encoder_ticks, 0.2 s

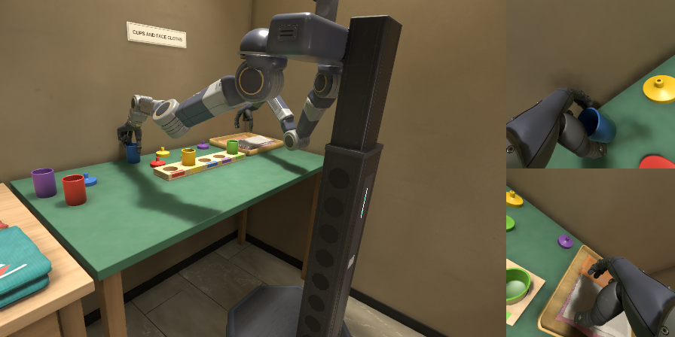R joints 22 37 -9 92 13 -92 -8, 568 -300 137, 0 0 -100, 100 0 0, 76, tips 15 1 124, 24 92 126, 6 92 125, -10 41 66, -22 39 60. L joints 14 66 -51 33 37 -49 13, 758 208 66, 5 0 -100, -100 1 -5, 76, tips 15 -1 125, 24 -92 126, 6 -92 125, -10 -40 66, -21 -39 60. Torso joints 575. Base. Camera -380 798 417, 59 -74 -33, -77 -64 7
2299,2470,1948,3093,2197,1004,1953,76,15,1,124,24,92,126,6,92,125,-10,41,66,-22,39,60,2212,2804,1463,2418,2471,1492,2201,76,15,-1,125,24,-92,126,6,-92,125,-10,-40,66,-21,-39,60,575,0,0,2048

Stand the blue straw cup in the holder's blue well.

2299,2470,1948,3093,2197,1004,1953,76,15,1,124,24,92,126,6,92,125,-10,41,66,-21,39,60,2212,2804,1463,2418,2471,1492,2201,56,15,-12,125,24,-81,126,6,-80,125,-10,-40,66,-21,-39,60,575,0,0,2048
